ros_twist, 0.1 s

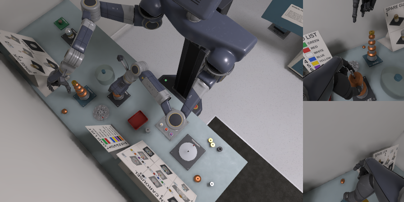R 658 -276 274, 27 22 -94, 63 -78 -1, 48, tips 15 4 125, 15 89 126, 6 43 74, -10 41 66, -21 39 59. L 433 -149 157, 0 -38 -93, -100 -1 0, 27, tips 16 -17 124, 15 -74 125, 6 -45 63, -10 -43 56, -22 -42 51. Base. Camera 633 339 1300, -23 -24 -94, -71 71 0

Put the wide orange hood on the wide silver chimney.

right_twist: {linear: {x: 0.000, y: 0.000, z: 0.000}, angular: {x: 0.00, y: 0.00, z: 0.00}}
right_gripper: {position: 0.048}
right_thumb: {thumb_x: 0.000, thumb_y: 0.000, thumb_z: 0.000}
right_index: {index_x: 0.000, index_y: 0.000, index_z: 0.000}
right_middle: {middle_x: 0.000, middle_y: 0.000, middle_z: 0.000}
right_ring: {ring_x: 0.000, ring_y: 0.000, ring_z: 0.000}
right_little: {little_x: 0.000, little_y: 0.000, little_z: 0.000}
left_twist: {linear: {x: 0.000, y: -0.001, z: -0.106}, angular: {x: 0.00, y: 0.00, z: 0.00}}
left_gripper: {position: 0.012}
left_thumb: {thumb_x: -0.009, thumb_y: 0.009, thumb_z: 0.009}
left_index: {index_x: 0.000, index_y: 0.000, index_z: 0.000}
left_middle: {middle_x: 0.000, middle_y: 0.000, middle_z: 0.000}
left_ring: {ring_x: 0.000, ring_y: 0.000, ring_z: 0.000}
left_little: {little_x: 0.000, little_y: 0.000, little_z: 0.000}
cmd_vel: {linear: {x: 0.000, y: 0.000}, angular: {z: 0.00}}
